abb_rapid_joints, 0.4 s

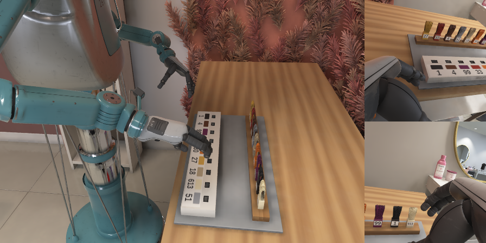R joints -40 53 -2 120 141 37 -52, 352 -398 169, 57 21 -79, 70 -62 34, 58, tips 15 10 124, 21 83 126, 4 83 125. L joints -4 28 -29 104 55 -44 32, 316 66 98, -27 -75 -60, -95 13 27, 96, tips 15 12 123, 21 -106 124, 4 -106 125. Torso joints 479. Base. Camera 309 -988 620, 2 85 -53, 100 -5 -3
T_ROB_R: MoveAbsJ [-40.3,53.3,-2.1,119.9,140.7,36.7,-52.2], vmax, fine, tool0;
T_ROB_R: g_MoveTo 57.9;
T_ROB_R: Set_thumb [15.2,10.2,124.5];
T_ROB_R: Set_index [21.1,82.8,125.6];
T_ROB_R: Set_middle [4.1,83.3,125.4];
T_ROB_L: MoveAbsJ [-4.1,28.2,-28.7,103.9,55.3,-44.0,32.4], vmax, fine, tool0;
T_ROB_L: g_MoveTo 96.0;
T_ROB_L: Set_thumb [15.1,11.9,123.1];
T_ROB_L: Set_index [21.2,-105.6,124.3];
T_ROB_L: Set_middle [4.1,-106.1,125.3];
Set_torso [479.0];
Set_base [0.0,0.0,0.0];

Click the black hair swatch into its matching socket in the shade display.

T_ROB_R: MoveAbsJ [-20.9,68.2,-15.7,111.2,161.0,30.8,-59.9], vmax, fine, tool0;
T_ROB_R: g_MoveTo 32.8;
T_ROB_R: Set_thumb [15.1,23.6,124.5];
T_ROB_R: Set_index [21.1,70.3,125.7];
T_ROB_R: Set_middle [4.1,71.3,125.4];
T_ROB_L: MoveAbsJ [-4.1,28.2,-28.7,103.8,55.3,-44.0,32.3], vmax, fine, tool0;
Set_base [-0.1,0.1,0.0];
